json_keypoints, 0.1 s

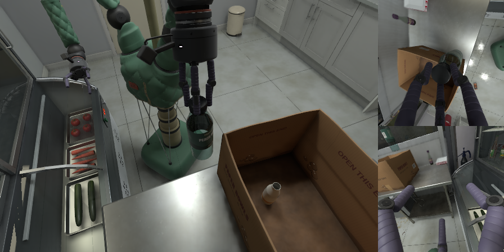R 424 -70 264, 57 81 -17, 81 -50 32, 102. L 479 585 546, 30 23 -92, 2 -97 -23, 40. Camera 733 749 852, -50 -37 -78, -55 83 -5
{"right": {"points": [356.3, -166.4, 285.0, 375.3, -39.3, 245.1, 473.5, -100.3, 283.7]}, "left": {"points": [442.3, 557.6, 656.6, 479.3, 556.0, 538.6, 478.1, 614.4, 552.7]}}

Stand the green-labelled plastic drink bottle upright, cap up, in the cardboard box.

{"right": {"points": [356.3, -166.4, 284.9, 375.4, -39.2, 245.0, 473.6, -100.3, 283.7]}, "left": {"points": [394.2, 599.9, 661.5, 430.5, 604.9, 543.8, 424.1, 659.2, 557.6]}}
